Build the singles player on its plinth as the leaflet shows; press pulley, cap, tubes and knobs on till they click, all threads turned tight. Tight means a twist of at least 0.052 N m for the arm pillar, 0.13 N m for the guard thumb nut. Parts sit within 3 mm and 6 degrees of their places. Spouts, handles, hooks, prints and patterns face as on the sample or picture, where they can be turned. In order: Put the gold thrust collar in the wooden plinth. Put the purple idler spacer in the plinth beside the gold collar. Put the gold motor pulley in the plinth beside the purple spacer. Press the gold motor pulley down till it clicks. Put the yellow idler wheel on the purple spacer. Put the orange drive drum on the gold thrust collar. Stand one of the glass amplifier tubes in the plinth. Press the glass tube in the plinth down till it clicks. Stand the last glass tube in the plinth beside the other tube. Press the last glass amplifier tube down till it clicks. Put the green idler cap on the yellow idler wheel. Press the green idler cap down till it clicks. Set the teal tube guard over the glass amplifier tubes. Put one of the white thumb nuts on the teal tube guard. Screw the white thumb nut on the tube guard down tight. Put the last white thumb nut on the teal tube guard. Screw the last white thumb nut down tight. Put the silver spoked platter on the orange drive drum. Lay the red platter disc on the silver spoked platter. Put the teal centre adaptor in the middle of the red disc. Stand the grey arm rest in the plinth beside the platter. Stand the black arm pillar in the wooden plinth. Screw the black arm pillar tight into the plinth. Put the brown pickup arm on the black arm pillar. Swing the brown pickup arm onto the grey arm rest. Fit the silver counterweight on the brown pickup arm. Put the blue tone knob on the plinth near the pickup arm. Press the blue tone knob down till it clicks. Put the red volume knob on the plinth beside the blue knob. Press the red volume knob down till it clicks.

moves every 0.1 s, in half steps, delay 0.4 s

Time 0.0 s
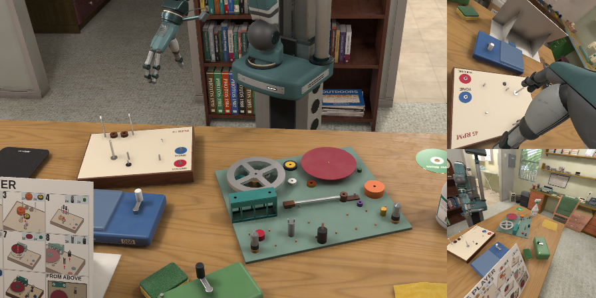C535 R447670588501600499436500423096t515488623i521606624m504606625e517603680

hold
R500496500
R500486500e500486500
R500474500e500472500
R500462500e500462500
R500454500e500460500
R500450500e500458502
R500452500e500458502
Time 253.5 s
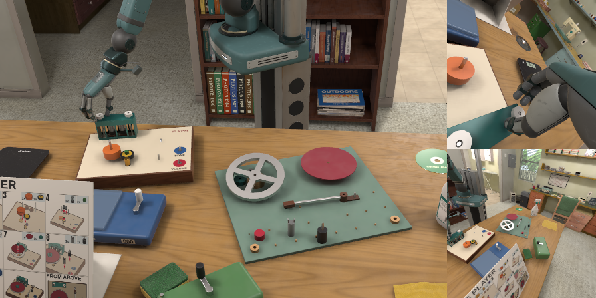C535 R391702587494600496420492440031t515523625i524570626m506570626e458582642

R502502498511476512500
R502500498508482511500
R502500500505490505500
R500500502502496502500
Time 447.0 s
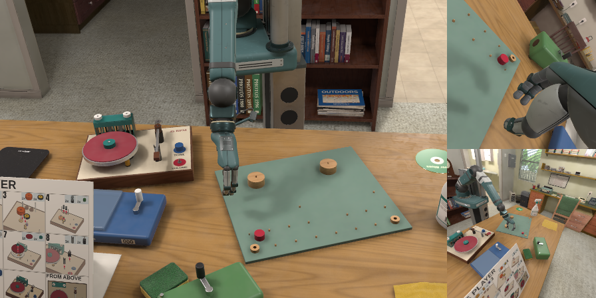C535 R489714505486599499512500401034t515522624i524571625m507571625e494603600

R538516443497488505500
R522518467
R509512486498498500500
hold
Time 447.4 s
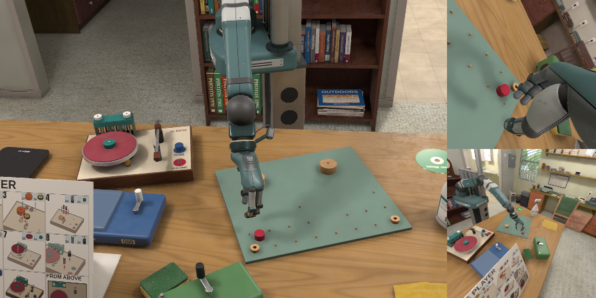C535 R501716486482598496525501403034t515522624i524571625m507571625e499619591

hold
R500498500
R500502500
R500514500
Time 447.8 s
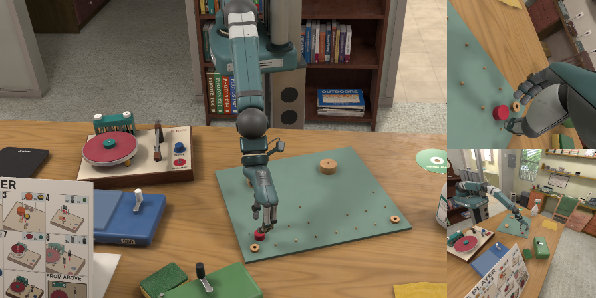C535 R507720477480598494531501405034t515522624i524571625m507571625e502632588

R498526498
R498530498
R498530500
R500524502
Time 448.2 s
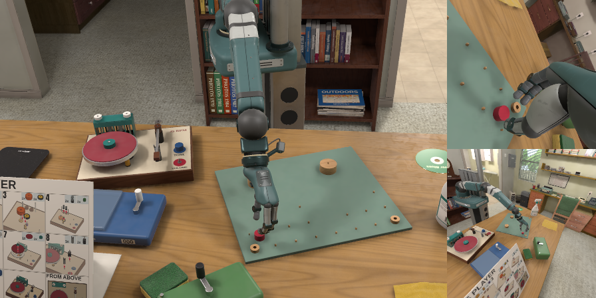C535 R507720477480598494531500405034t515522624i524571625m507571625e502632588

R500520502
R500512500
R500504500
hold
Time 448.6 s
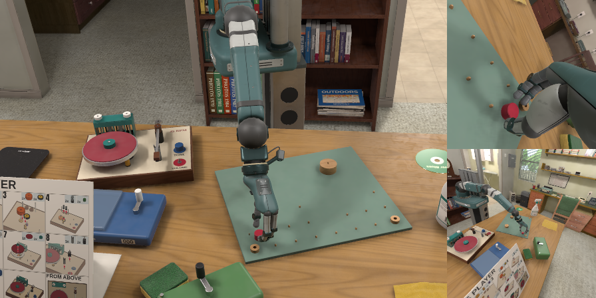C535 R507727477480598494531500405034t515522624i524571625m507571625e502636587

Rt500506500i500496500m500495500
hold
Ri500495500m500495500
Rt500505500i500495500m500495500
Rt500504500i500496500m500495500
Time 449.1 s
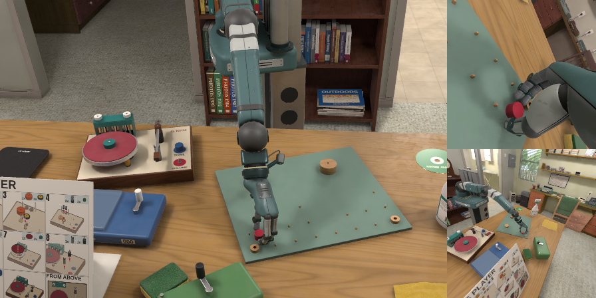C535 R507729477480598494531500405033t515523624i524571625m507571625e502638587

Rt500499500i500495500m500499500
Ri500495500
Rt500505499i499500500m500497499
Rt501511497i499500499m500495498
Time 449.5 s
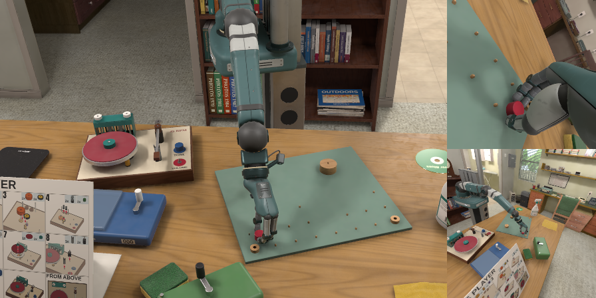C535 R507728477480598494531500405023t515528625i524566625m507566626e502638587

Rt501512497i499500499
Rt501509498i500497499
Rm499495498
Rt500508498m499494498
